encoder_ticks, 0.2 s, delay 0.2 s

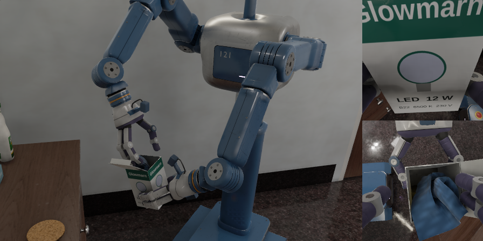R joints 128 -6 79 44 -55 -23, 621 -63 240, -1 52 -85, 100 -2 -2, 76, tips 0 -45 145, 12 44 146, -12 51 146. L joints 102 -7 63 75 -62 -46, 627 -34 131, -1 -85 -53, -100 0 1, 67, tips 0 44 145, 12 -41 146, -12 -39 146. Torso joints 802. Camera 1254 378 677, -81 -43 -40, -49 87 4
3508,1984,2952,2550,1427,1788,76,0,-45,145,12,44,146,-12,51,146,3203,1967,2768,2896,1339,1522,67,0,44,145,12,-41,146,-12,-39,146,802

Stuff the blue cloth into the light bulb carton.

3531,1991,2969,2542,1418,1791,72,0,-45,146,12,44,147,-12,44,146,3204,1967,2768,2897,1339,1519,52,0,38,145,12,-34,146,-12,-36,146,802
